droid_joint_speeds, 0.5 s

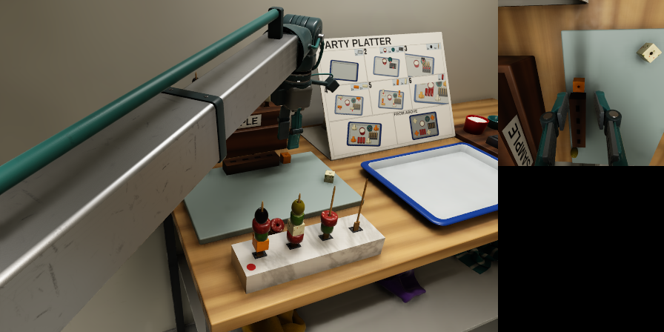R joints 48 96 255 253 2 -94 42, 704 -717 82, 5 0 -100, -100 -1 -5, 36. Torso joints 579. Base. Camera 70 -347 442, 79 -34 -52, -38 -92 3

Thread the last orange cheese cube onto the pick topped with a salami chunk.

[-0.01, -0.01, 0.004, 0.004, -0.03, -0.01, 0.06, 0.62, 0.000, 0.000, 0.000, 0.000]
